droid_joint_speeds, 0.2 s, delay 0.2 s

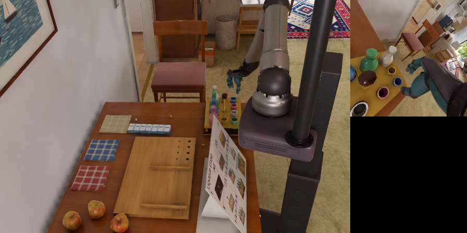R joints 79 63 14 97 -31 -14 0, 319 -472 138, 0 -1 -100, 73 -68 1, 48, tips 15 16 124, 24 78 126, 7 78 125, -10 41 62, -22 40 56. Torso joints 841. Base. Camera -72 1106 1200, 34 -72 -61, -92 -38 -7

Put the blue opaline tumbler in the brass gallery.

[0.72, -0.29, 0.56, 0.21, -0.32, 0.35, -0.07, 0.50, 0.000, 0.000, 0.000, 0.000, 0.000, 0.000, 0.000, 0.000, 0.000, 0.000, 0.000, 0.005, 0.000, 0.000, 0.000, 0.000, 0.000, 0.000, 0.00]
